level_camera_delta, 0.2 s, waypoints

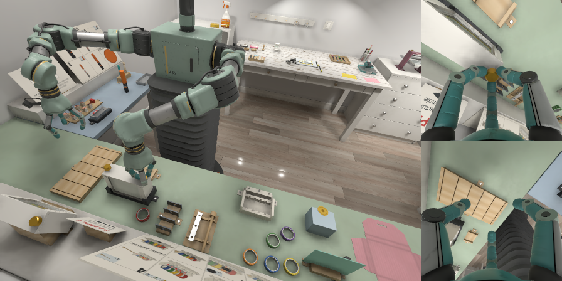R -550 553 627, -2 100 -3, 30 4 95, 85, tips 0 -51 147, 44 25 147, -43 25 146. L -205 604 433, 0 100 0, 61 0 79, 20, tips 0 18 146, 16 -9 146, -16 -9 146. Base. Camera 742, 4 68 73, 100 -6 0

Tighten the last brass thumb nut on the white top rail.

R500500500t500500500i500500500m500500500 L500499500500496500486t500499500i499500500m501500500 B500500500
